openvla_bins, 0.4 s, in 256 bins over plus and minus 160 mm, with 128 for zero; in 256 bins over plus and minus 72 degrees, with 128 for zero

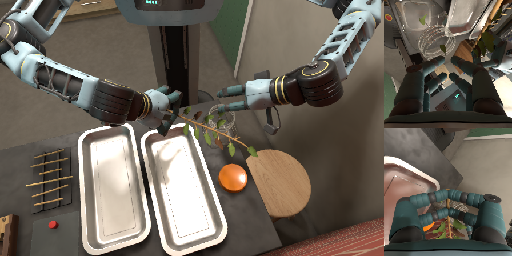R -51 -42 632, 42 2 91, 39 -91 -16, 0, tips 19 -6 108, 19 6 108, -19 6 108, -19 -6 108. L 83 -67 601, -71 8 71, -70 12 -71, 9, tips 19 12 131, 19 -13 131, -19 -9 130, -19 10 130. Base. Camera 635, 0 -52 -86

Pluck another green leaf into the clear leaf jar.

128 128 128 128 128 128 0 128 128 128 128 128 128 128 128 128 128 128 128 128 128 128 128 128 128 51 128 131 128 128 125 128 128 123 128 128 133 129 128 128 128
